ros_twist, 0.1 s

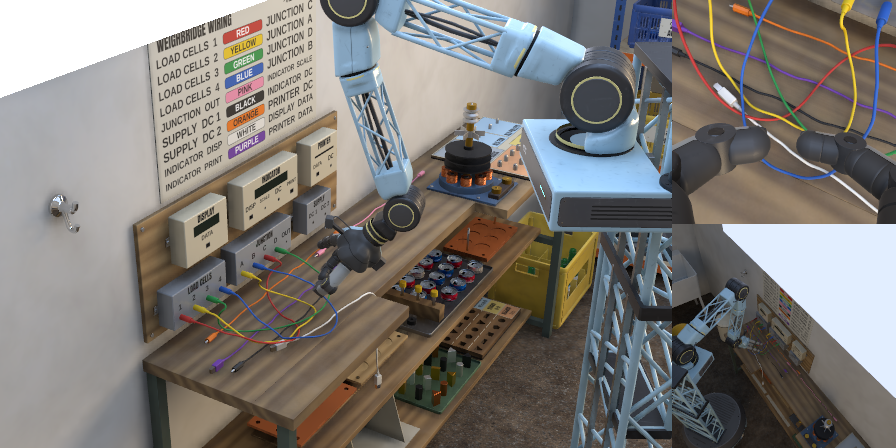R 589 -131 933, 65 -13 -75, -15 -99 4, 18, tips 0 -22 157, 30 123 158, 0 19 159, -30 124 158. Base. Camera 536 1766 2041, 1 -89 -45, -100 -1 1

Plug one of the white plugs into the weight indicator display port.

twist: {linear: {x: -0.047, y: -0.046, z: 0.000}, angular: {x: 0.04, y: 0.04, z: -0.70}}
gripper: {position: 0.020}
thumb: {thumb_x: 0.000, thumb_y: 0.000, thumb_z: 0.000}
index: {index_x: 0.000, index_y: 0.000, index_z: 0.000}
middle: {middle_x: 0.000, middle_y: 0.000, middle_z: 0.000}
ring: {ring_x: 0.000, ring_y: 0.000, ring_z: 0.000}
cmd_vel: {linear: {x: 0.000, y: 0.000}, angular: {z: 0.00}}
